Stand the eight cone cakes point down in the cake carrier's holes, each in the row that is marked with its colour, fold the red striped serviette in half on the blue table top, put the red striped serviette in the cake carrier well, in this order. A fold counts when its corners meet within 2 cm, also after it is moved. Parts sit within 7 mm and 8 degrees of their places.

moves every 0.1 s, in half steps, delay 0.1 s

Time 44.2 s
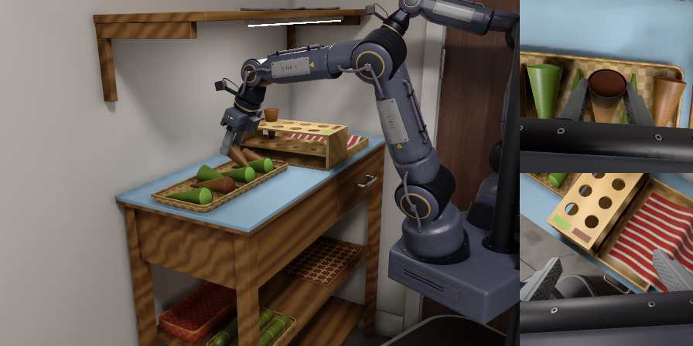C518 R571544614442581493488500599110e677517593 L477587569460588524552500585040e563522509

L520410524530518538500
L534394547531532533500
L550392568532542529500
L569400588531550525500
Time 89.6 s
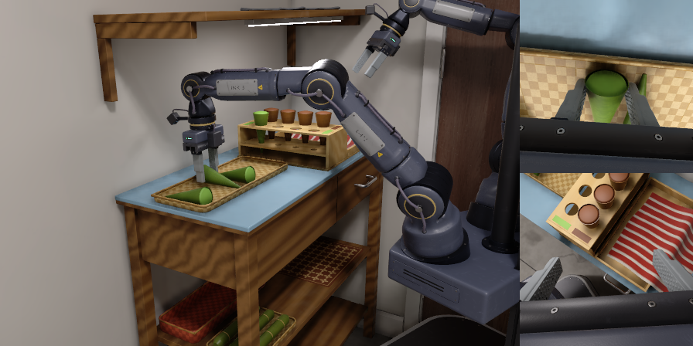C518 R571544614442581493488500599110e677517593 L464601551504600497552500586044e536539526

hold
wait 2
L502498500500500500497
L502498500500500500496
L502498500500500500509
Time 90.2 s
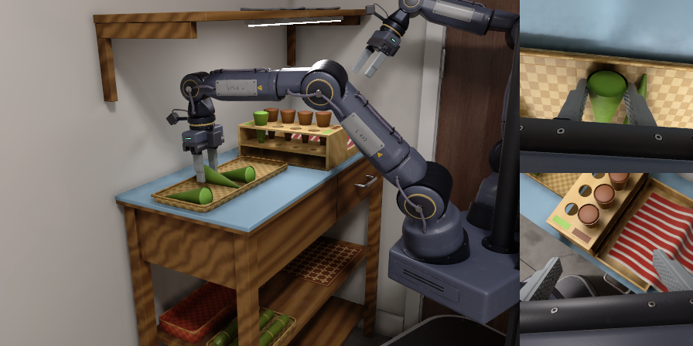C518 R571544614442581493488500599110e677517593 L464601551505600497552500586042e535539526

L502498500500500500497
hold
hold
hold
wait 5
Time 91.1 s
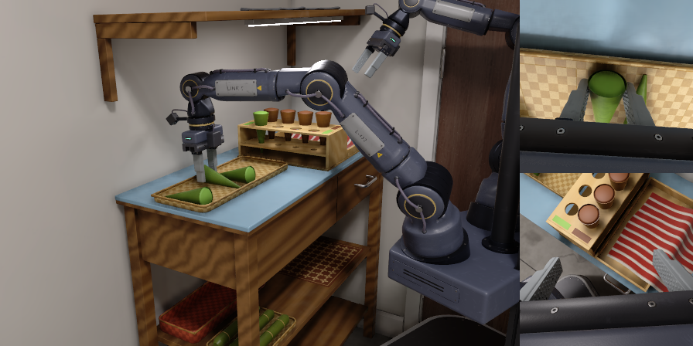C518 R571544614442581493488500599110e677517593 L464601551505600497552500586040e535539526

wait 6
L504490499504500507500
L504482499510500516500
L506468499517500527500
L506458499522500538500
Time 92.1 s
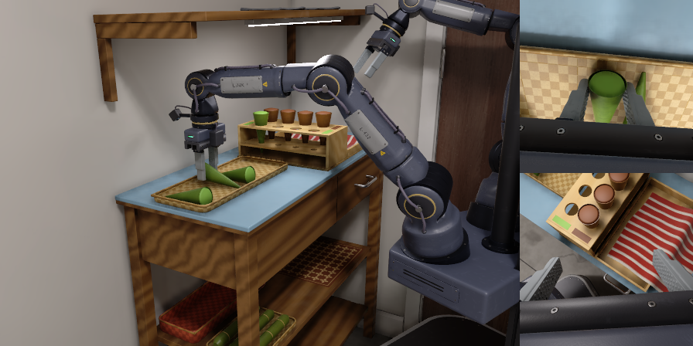C518 R571544614442581493488500599110e677517593 L464599551497600502552500586039e538536524

L506452499525500543500
L506450499528500545500
L504452499528500545500
L504450499528500545500
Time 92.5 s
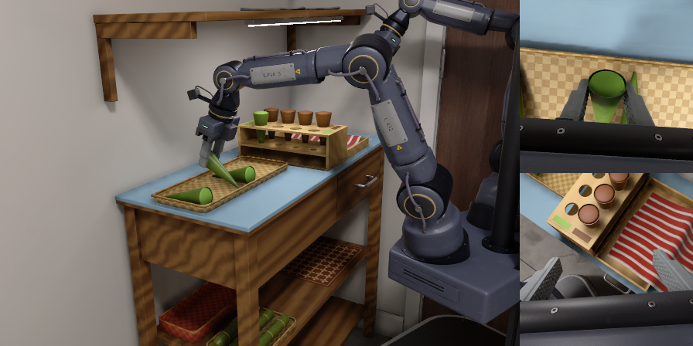C518 R571544614442581493488500599110e677517593 L465591551470594518552500586040e555525511

L507440502527504541500
L513428511526508539500
L527414534527516534500
L543408557528526530500
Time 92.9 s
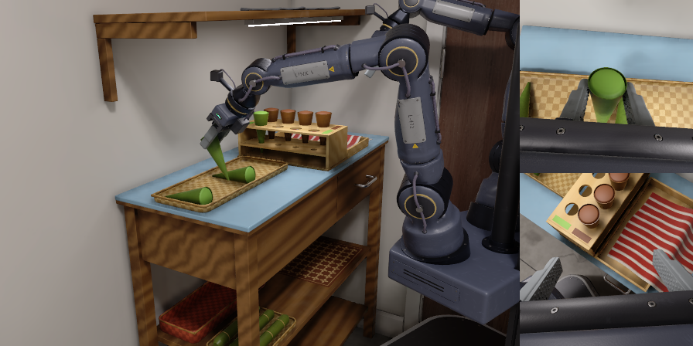C518 R571544614442581493488500599110e677517593 L467576553442572539555499583040e571521502

L559412578527536526500
L573422593525542525500
L579440600521542519500
L586450604518544516500
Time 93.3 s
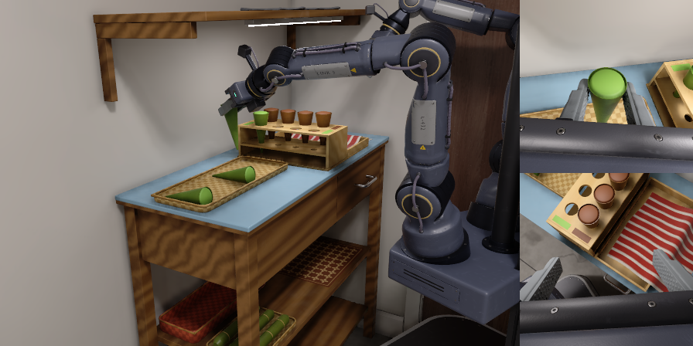C518 R571544614442581493488500599110e677517593 L480558570445550567576497565039e581521495

L588462604516542513500
L591468607515544511500
L587478602512544507500
L581488593510542506500
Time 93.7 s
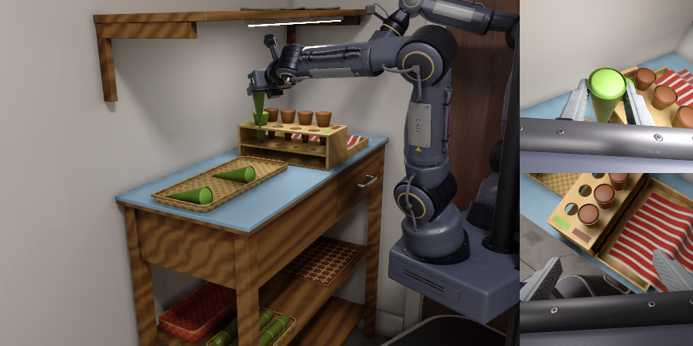C518 R571544614442581493488500599110e677517593 L497551591463539584591498541039e579522492

L564494573508534506500
L540498546505522505500
L519498520502510501500
L510498506502504500500
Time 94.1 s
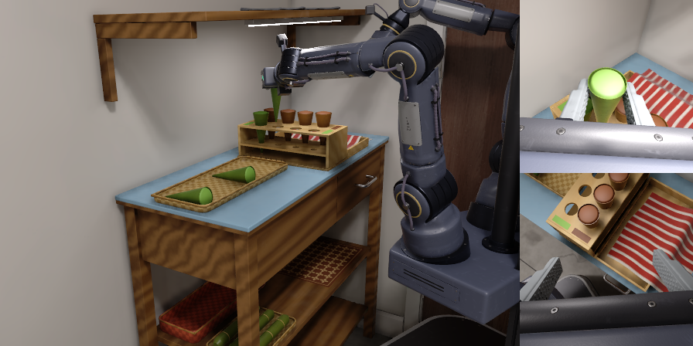C518 R571544614442581493488500599110e677517593 L510550606483533593598501518039e574521496

L504498499
L501498498
hold
hold
L501498498
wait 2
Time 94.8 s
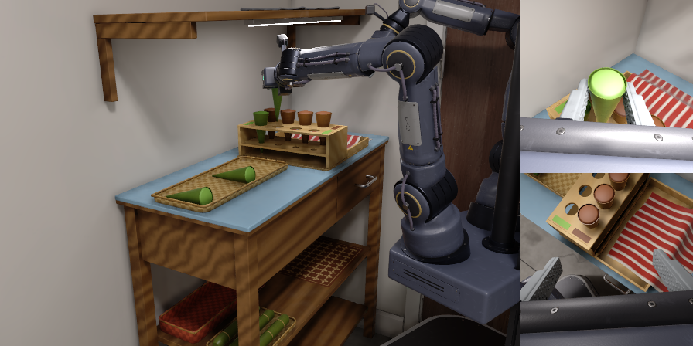C518 R571544614442581493488500599110e677517593 L510550607485532594599500516039e574521497

hold
L503510497
L503524495
L503542495498500499500
L503558495
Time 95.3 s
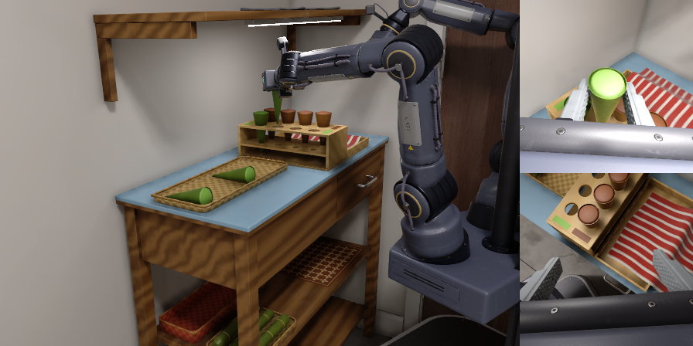C518 R571544614442581493488500599110e677517593 L511553607485532594599500516039e574521497

L503568497
L501568498
L501560498
L501548498498498500513
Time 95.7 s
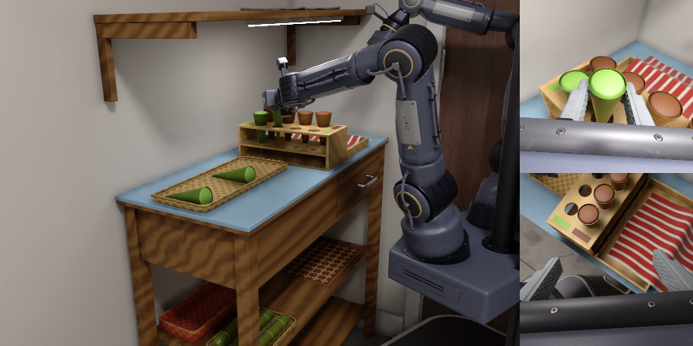C518 R571544614442581493488500599110e677517593 L511567606485533593599499516039e572521499

L504534499
L502518500500500500500
L501506498
hold
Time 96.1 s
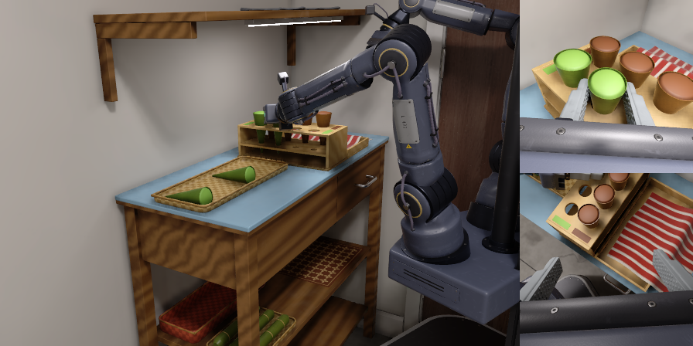C518 R571544614442581493488500599110e677517593 L511575606485533593599500516046e570521502

L502498500
hold
hold
hold
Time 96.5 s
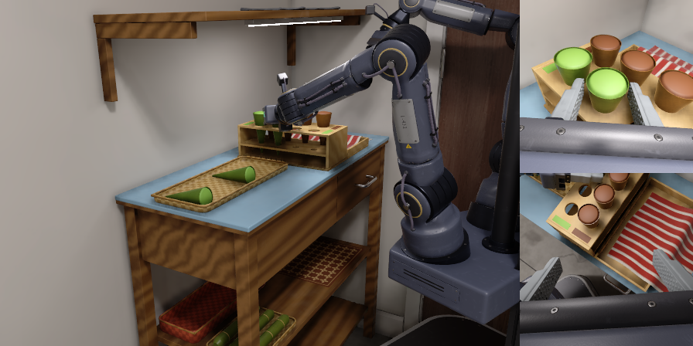C518 R571544614442581493488500599110e677517593 L511575606485534593599499516052e570521502

hold
hold
hold
L504492491
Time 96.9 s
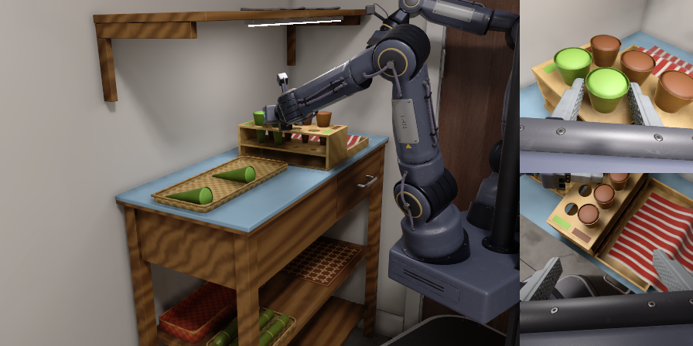C518 R571544614442581493488500599110e677517593 L511575606485534593599499516052e570521502

L506482482
L506466466
L506452451498498499500
L501452430492490494500
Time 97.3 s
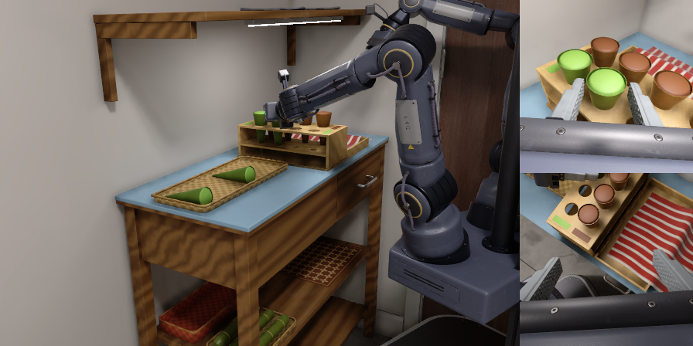C518 R571544614442581493488500599110e677517593 L511571603485533593599500516052e573521498

L495462413485482489500
L481484398475472484500
L467508391467462477500
L457526387460456473500
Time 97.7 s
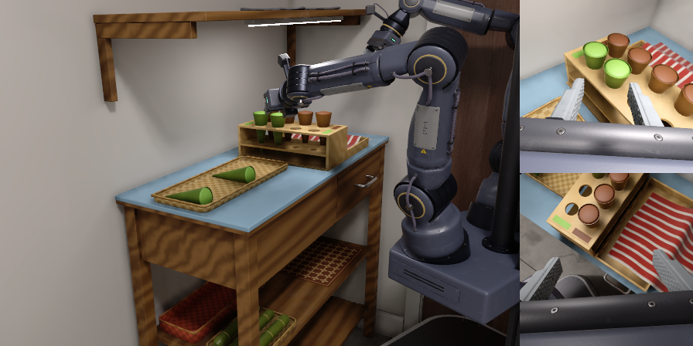C518 R571544614442581493488500599110e677517593 L510564588478542588597496526052e585523488

L454540390455454470500
L452552399453454468500
L455560412453456468500
L458566424453456468500
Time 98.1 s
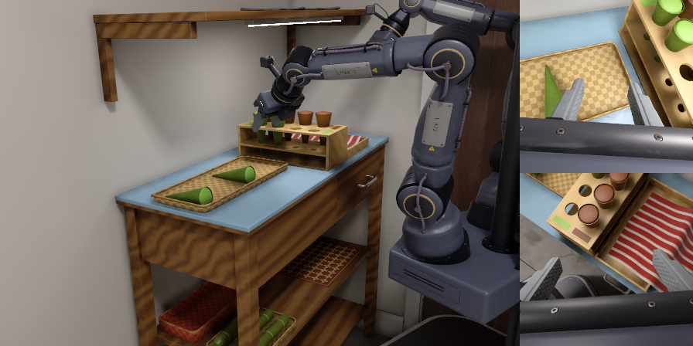C518 R571544614442581493488500599110e677517593 L500572562465574558579490561052e590521492

L463566441457458469500
L474554461467468477500
L486536479478480485500
L496516491488490493500
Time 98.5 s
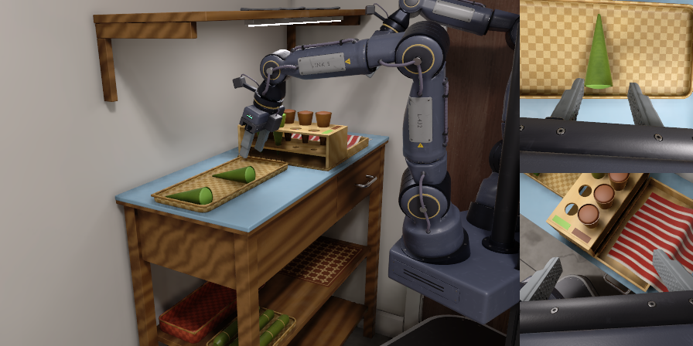C518 R571544614442581493488500599110e677517593 L492585549471593523556498583052e578520499

hold
hold
hold
hold
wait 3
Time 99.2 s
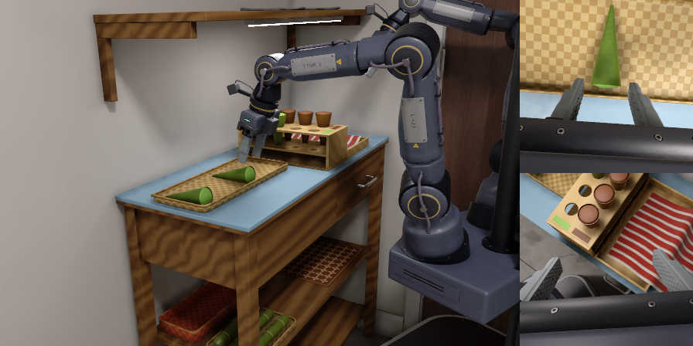C518 R571544614442581493488500599110e677517593 L491587548473595516553500585052e575520501

L500510502
L499520502
L495532503
L491540506
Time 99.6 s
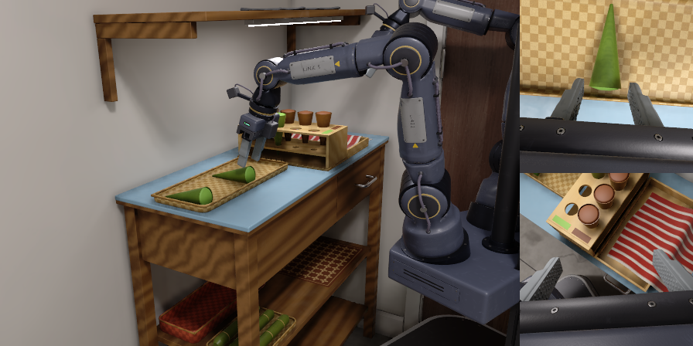C518 R571544614442581493488500599110e677517593 L490590548473595516553500585052e574520501

L489540507
L491534506500500502497
L497524503
L499512502
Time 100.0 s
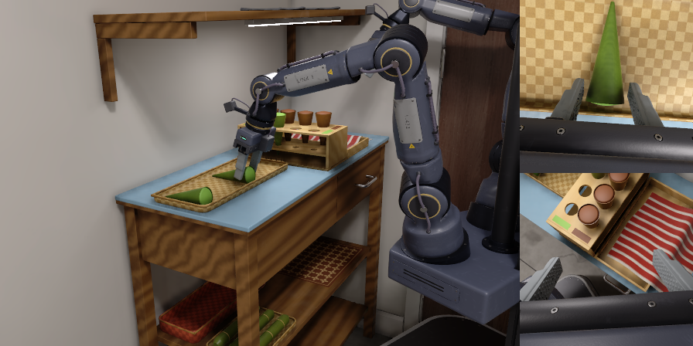C518 R571544614442581493488500599110e677517593 L488599550473595516553500585052e570521502

L500504502
L500502500500500500497
L502500500
L502498500500500500497
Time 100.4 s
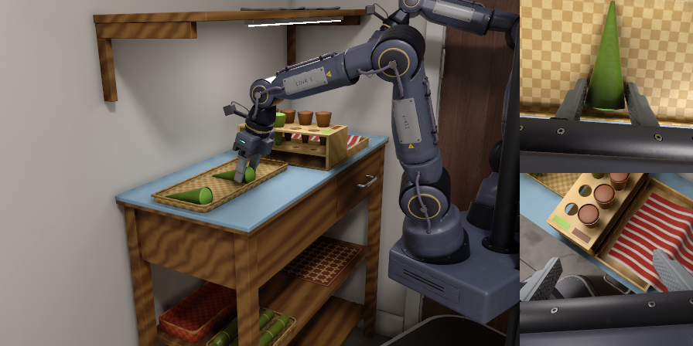C518 R571544614442581493488500599110e677517593 L487600550472595517553501585046e569521503

hold
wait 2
L502498500500500500497
L502498500500500500496
L502498500500500500509
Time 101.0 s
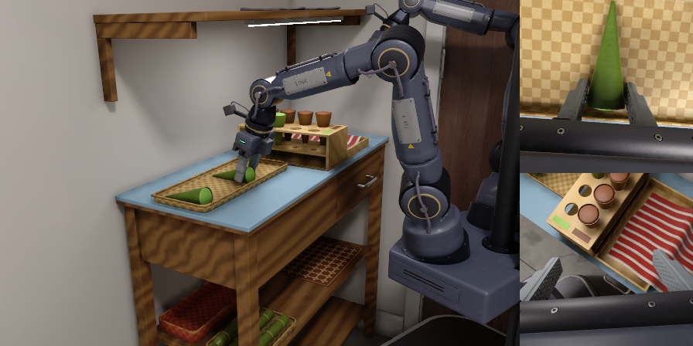C518 R571544614442581493488500599110e677517593 L487600550473595516553501585043e569521503

L502498500500500500497
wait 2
L502498500500500500496
L502498500500500500509
L502498500500500500497
L502498500500500500496
L502498500500500500509
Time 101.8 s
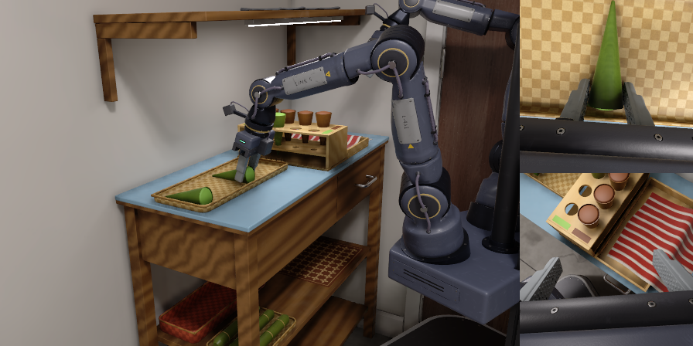C518 R571544614442581493488500599110e677517593 L487600550473595516553500585040e568521503

hold
hold
hold
L504498499500500500497
hold
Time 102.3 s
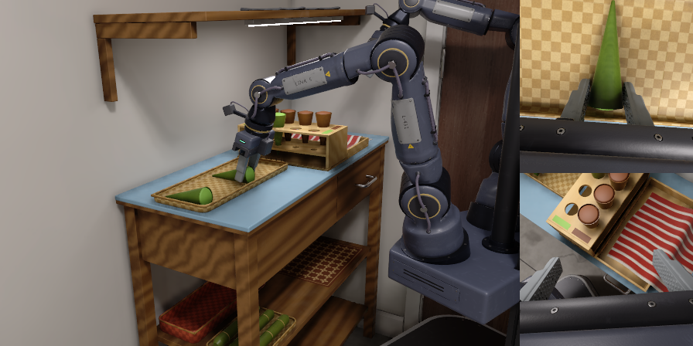C518 R571544614442581493488500599110e677517593 L487600550473595516553500585039e568521503

hold
L501498498500500502509
hold
L502498500500500500497
L502498500
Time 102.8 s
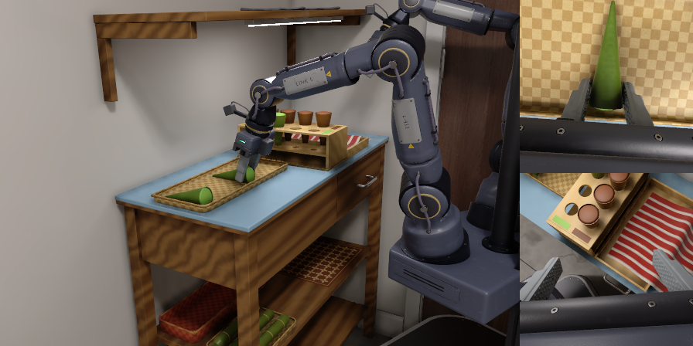C518 R571544614442581493488500599110e677517593 L488600550472595516553501585038e569521503

hold
L502498500500500500509
L502498500500500500497
L502498500500500500496
L502498500500500500509
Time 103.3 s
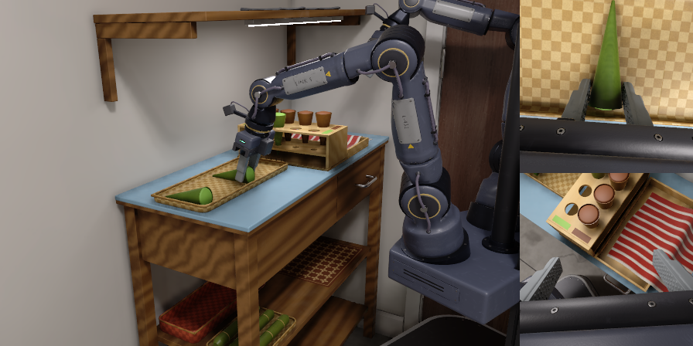C518 R571544614442581493488500599110e677517593 L488600550473595516553500585038e568521503

L502498500500500500509
hold
L502498500500500502497
hold
hold
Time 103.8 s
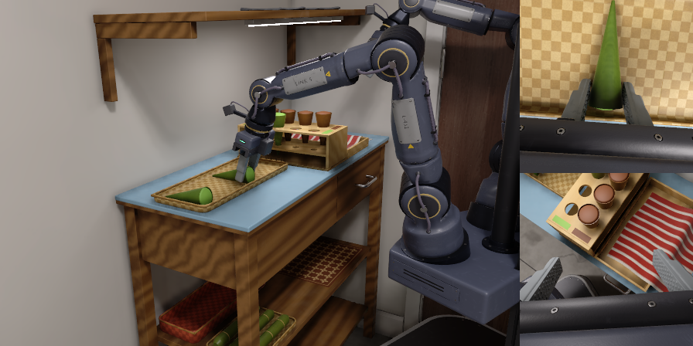C518 R571544614442581493488500599110e677517593 L487600550473595516553501585038e569521503

L502498500500500500509
hold
L502498500500500500497
hold
hold
L502498500500500500509
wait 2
L502498500500500500497
L502498500500500500509
L502496500499500496500
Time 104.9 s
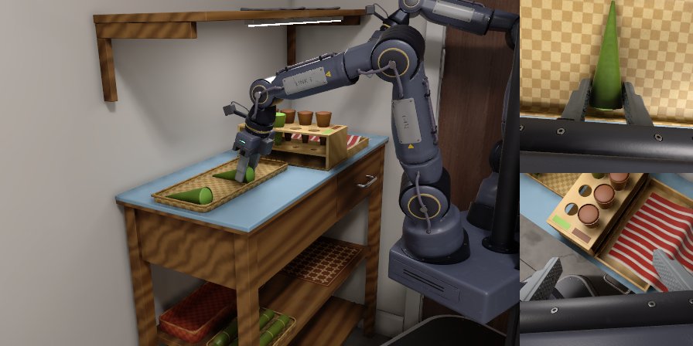C518 R571544614442581493488500599110e677517593 L487600550473595516553501585038e568521503

L502488500497498488500
L500480500497496478500
L500470502498494466500
L500464502501492456500
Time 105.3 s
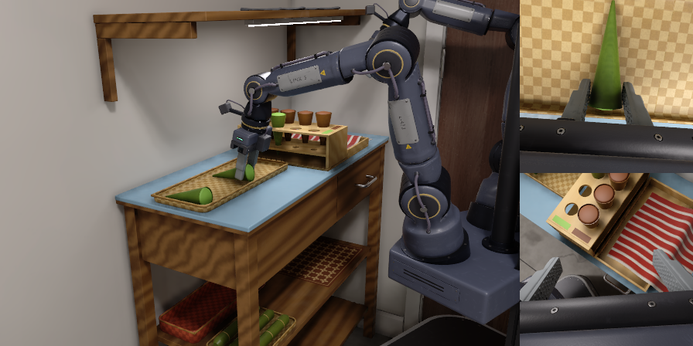C518 R571544614442581493488500599110e677517593 L487598550481597514551497586037e565522504

L500466502509488452500
L500468502515482451500
L501472504516478455500
L503476503518476456500
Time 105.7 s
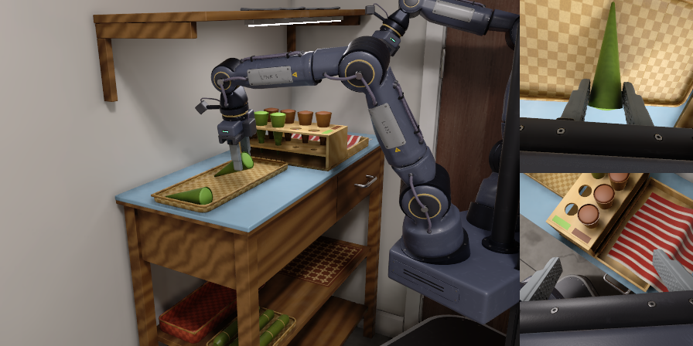C518 R571544614442581493488500599110e677517593 L487591551513597520539476589038e552527510

L503478503520472458500
L500478502521470462500
L501478504520468464500
L501480504520466464500
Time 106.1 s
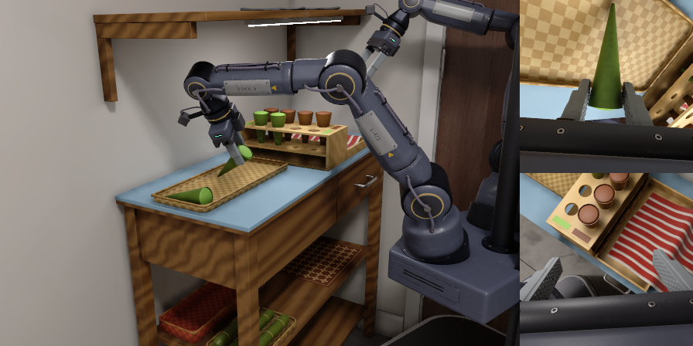C518 R571544614442581493488500599110e677517593 L487587551536585538510456589038e542534511

L501482504520464466500
L500482502520462466500
L502482501519462468500
L503476503515462469500
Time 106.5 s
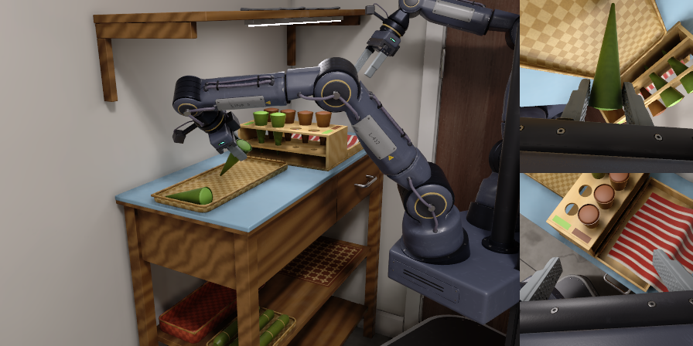C518 R571544614442581493488500599110e677517593 L486583552543567561473445579038e539537508

L506460509512462472500
L518442516503460470500
L534426531496454466500
L553420547491450463500
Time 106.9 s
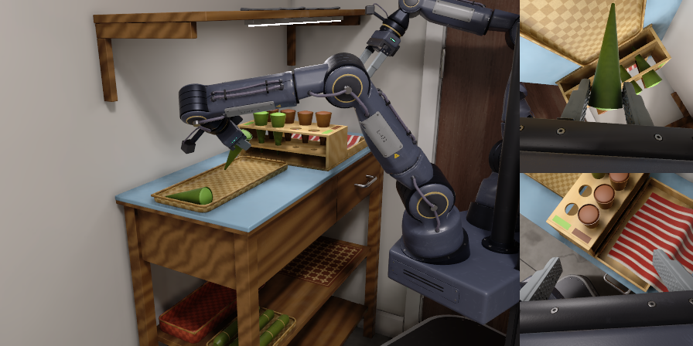C518 R571544614442581493488500599110e677517593 L488575554536552578440450562038e544533505

L569422561493446463500
L580430573495444464500
L583442578498446468500
L585454584500448473500
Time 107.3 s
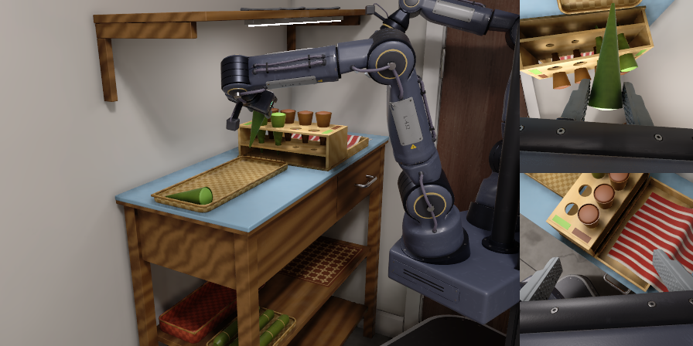C518 R571544614442581493488500599110e677517593 L501559567517549586410473533038e568522503

L582464591500450475500e611490481
L572474591499452478500e590496490
L555486587495452481500
L537492573494460485500
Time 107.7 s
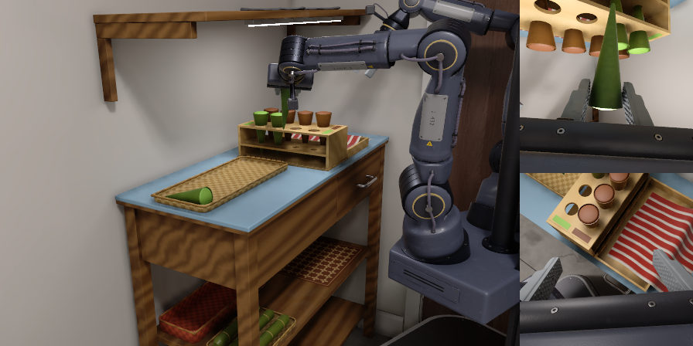C518 R571544614442581493488500599110e677517593 L518551587493548587400492496038e591519499

L519498551496472491500
L505500530497484495500
hold
hold
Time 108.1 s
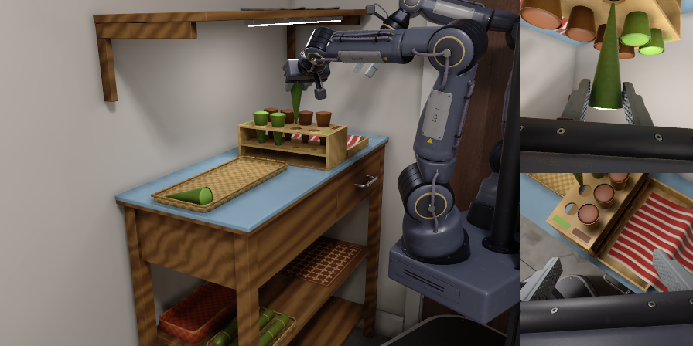C518 R571544614442581493488500599110e677517593 L523551599478553582403500474038e596518500

hold
hold
L501510498500500502500
L501524498501502504500
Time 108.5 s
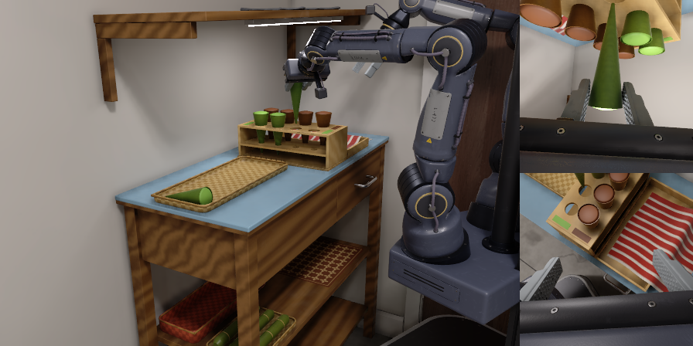C518 R571544614442581493488500599110e677517593 L523551599478553582403500474038e596518500

L501540496501504506500
L501556496500504506500
L501564498
L501568498
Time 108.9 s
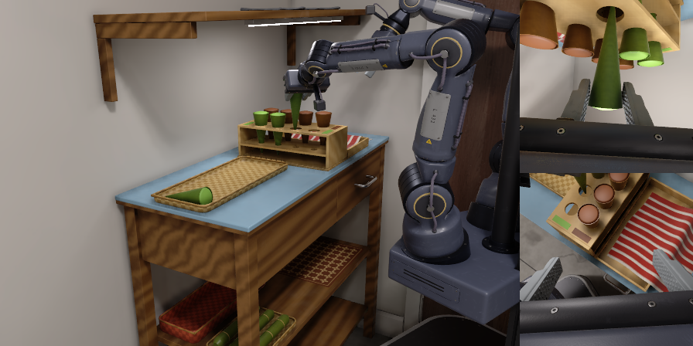C518 R571544614442581493488500599110e677517593 L523558598478552583403497476038e595519499

L500558498
L501548498500500502515
L502532500
L502518500500500500500
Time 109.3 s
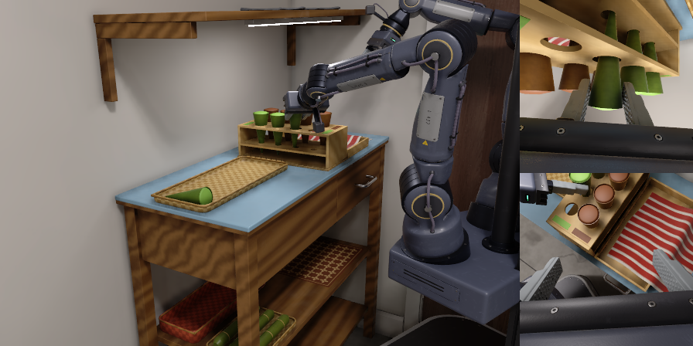C518 R571544614442581493488500599110e677517593 L523573598477552583403496476038e590519498

hold
L501500498
hold
hold
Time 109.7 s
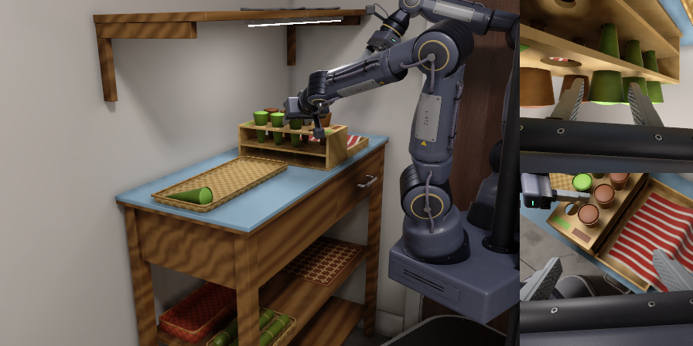C518 R571544614442581493488500599110e677517593 L523575598478552583403496476053e589519498

hold
hold
hold
hold
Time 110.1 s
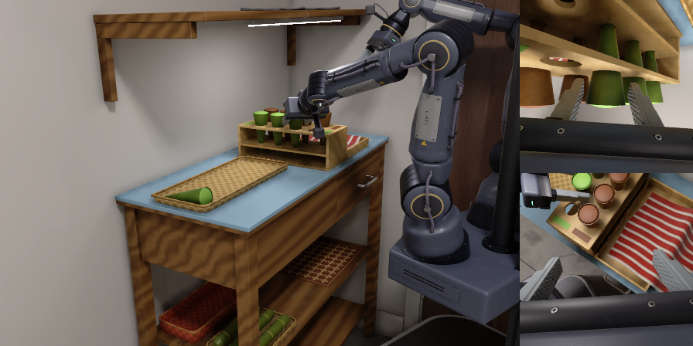C518 R571544614442581493488500599110e677517593 L523575598478552583403496476053e589519498

hold
hold
L502492493
L506482484
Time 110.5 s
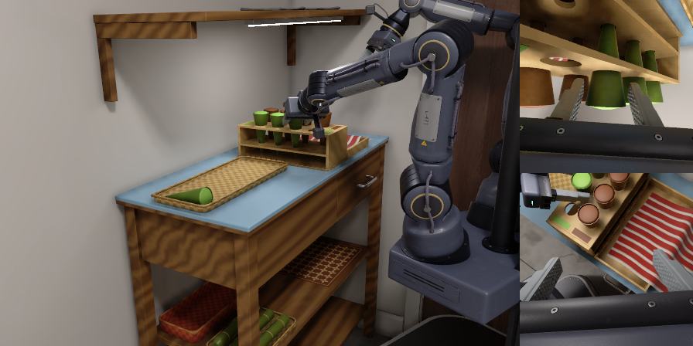C518 R571544614442581493488500599110e677517593 L523575598478552583403496476053e589519498

L511466468
L513452453499504504500
L510446440493516512500
L505454431485526522500
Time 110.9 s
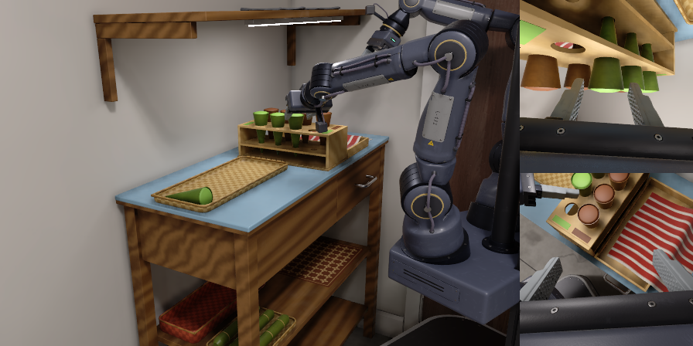C518 R571544614442581493488500599110e677517593 L524569592478552583403494477053e597519496

L496468425477538533500
L486480421472546538500
L475492418469552541500
L467500418467552541500
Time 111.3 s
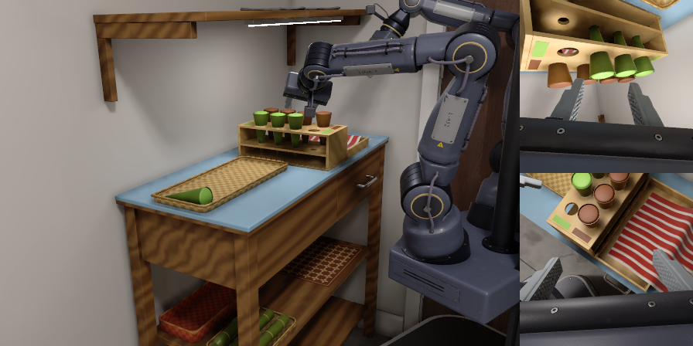C518 R571544614442581493488500599110e677517593 L523561576487560579404472505053e601520495

L460506415465550542500
L454510415465550542500
L448514416463550542500
L444518417463550540500
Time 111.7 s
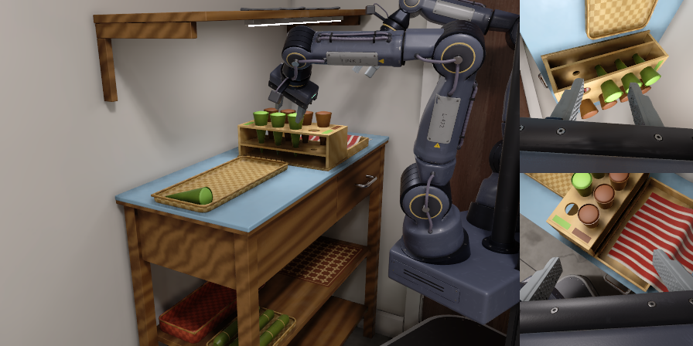C518 R571544614442581493488500599110e677517593 L515562558493575566426452547053e594519496

L443522419462548538500
L438526417460550539500
L434528419460550539500
L433530422460548537500
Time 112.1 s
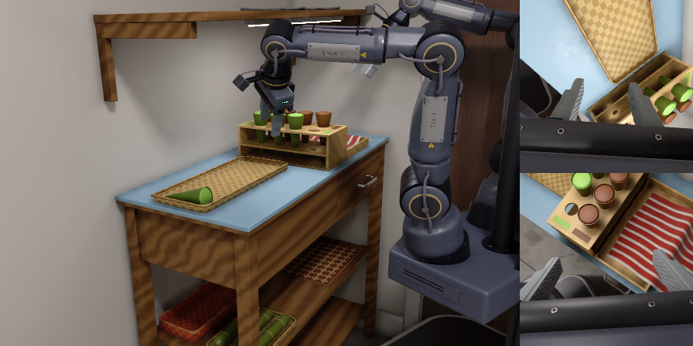C518 R571544614442581493488500599110e677517593 L502567540490588546465454581053e585519498

L430532425458550537500
L431534431459550535500
L428540436458550531500
L430542441458552529500
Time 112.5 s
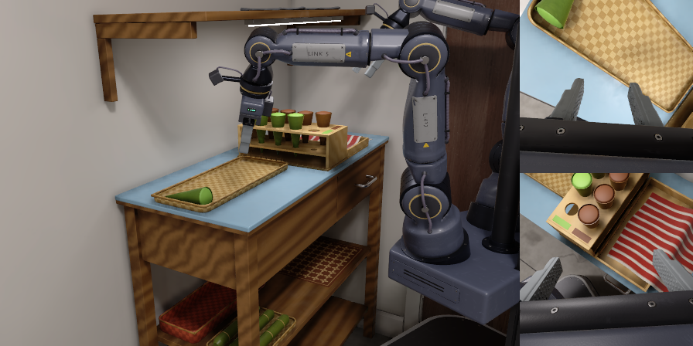C518 R571544614442581493488500599110e677517593 L489573526480594527503474596053e578520500

L432544451457552527500
L438544460460548522500
L454536474471538516500
L474522486482524509500
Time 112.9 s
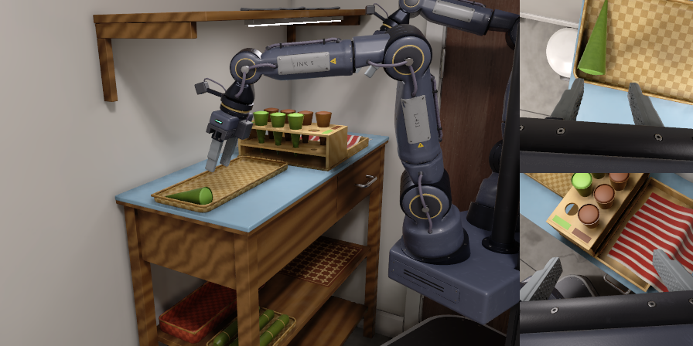C518 R571544614442581493488500599110e677517593 L473583513466594505546511588053e570521502

L488508493491512504500
hold
hold
hold
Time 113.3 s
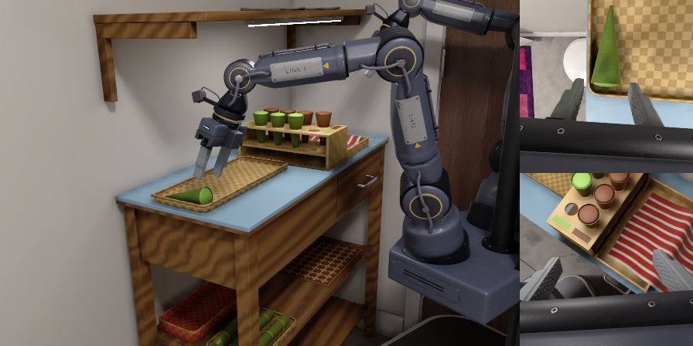C518 R571544614442581493488500599110e677517593 L469586511463593502555520581053e568522503

L496516501
L490534500
L485546500
L484544500
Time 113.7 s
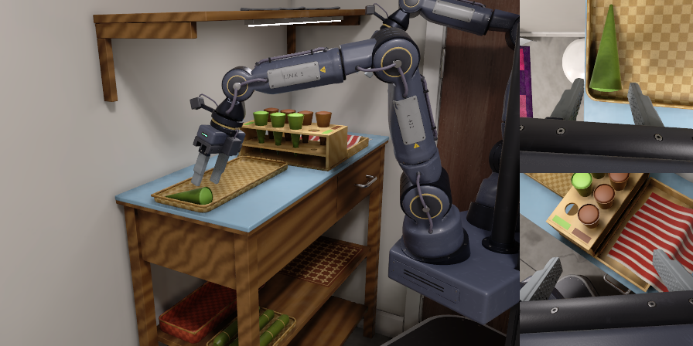C518 R571544614442581493488500599110e677517593 L467591511463593502555520581053e566522504

L488536503500496502500
L495526505502492500500
L503514512505484497500
L509502518511476495500
